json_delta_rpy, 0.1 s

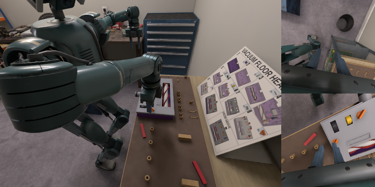R 407 -158 98, 1 0 -100, 21 98 0, 24. L 260 346 165, 0 1 -100, 100 0 0, 40. Base. Camera 430 -528 507, -13 74 -66, 99 14 -4

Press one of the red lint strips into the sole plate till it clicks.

{"right": {"position": {"x": -1.9, "y": -4.2, "z": 0.5}, "rotation": {"roll": -0.2, "pitch": -0.1, "yaw": 7.7}}}
